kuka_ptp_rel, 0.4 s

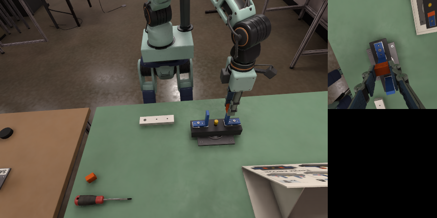R joints -24 32 7 91 -4 57 -58, 499 253 177, 0 0 -100, 100 -1 0, 31. Torso joints 405. Base. Camera 925 68 705, -63 -8 -77, 0 99 -10

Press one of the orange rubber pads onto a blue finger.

PTP_REL {A1 -0.04, A2 1.40, A3 -0.04, A4 1.08, A5 -0.27, A6 -2.48, A7 0.23}
GRIP(0.0)
